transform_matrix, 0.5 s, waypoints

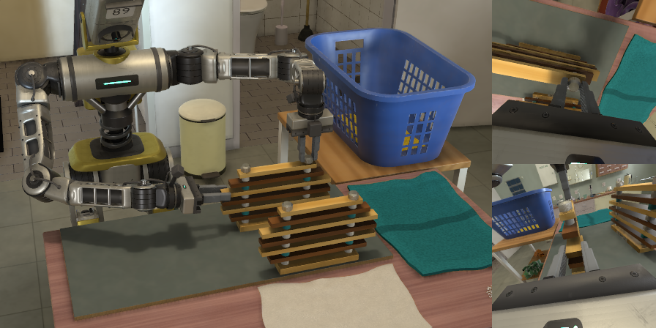R 443 211 130, 1 99 -11, 100 -1 0, 27. L 446 439 206, 0 0 -100, 3 100 0, 24. Base. Camera 1993 -219 1112, -83 26 -49, 30 95 1
right matrix: 0.003 1.000 0.007 0.443 0.108 -0.008 0.994 0.211 0.994 -0.002 -0.108 0.130; gripper: 0.027
left matrix: -1.000 0.025 0.000 0.446 0.025 1.000 0.004 0.439 0.000 0.004 -1.000 0.206; gripper: 0.024
base: 0.000 0.000 0.000

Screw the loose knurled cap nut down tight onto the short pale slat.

right matrix: 0.003 1.000 0.004 0.443 0.109 -0.005 0.994 0.211 0.994 -0.002 -0.109 0.130; gripper: 0.023
left matrix: -0.555 -0.832 -0.003 0.446 -0.832 0.555 0.002 0.439 0.000 0.004 -1.000 0.206; gripper: 0.039
